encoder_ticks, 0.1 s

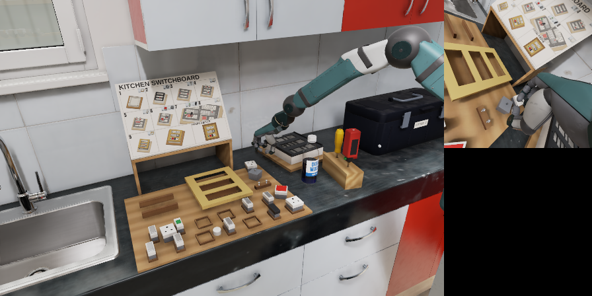R joints 67 46 83 14 0, 344 -621 148, 0 0 -100, 40 -92 0, 5, tips 18 31 105, 19 59 106, 6 43 73. Torso joints 698. Base. Camera 871 258 652, -34 -84 -42, -92 40 -6
2807,2571,2994,2204,2044,5,18,31,105,19,59,106,6,43,73,698,0,0,2048

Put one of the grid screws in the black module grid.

2800,2569,2997,2204,2049,7,18,31,107,18,63,108,6,43,74,698,0,0,2048
